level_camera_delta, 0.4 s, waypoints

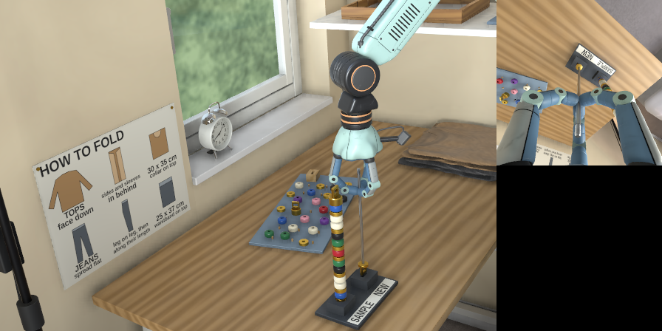R 164 594 1168, 0 100 0, -55 0 -83, 1, tips 0 -10 132, 7 4 132, -7 3 132. Base. Camera 817, -4 40 92, 99 10 0

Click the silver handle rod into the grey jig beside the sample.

R500510500500500500499t500505497i492495494m508496494 B500500500
